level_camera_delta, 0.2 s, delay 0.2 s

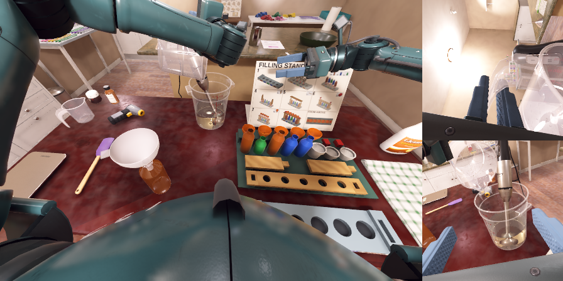R 227 194 483, -91 26 31, 32 0 95, 100. L -53 85 540, -44 -7 89, -20 98 -2, 12. Base. Head 5 50. Camera 515, 0 76 65, 100 0 0

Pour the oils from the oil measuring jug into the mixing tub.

R499500500 L414513491505499448488 B500500500
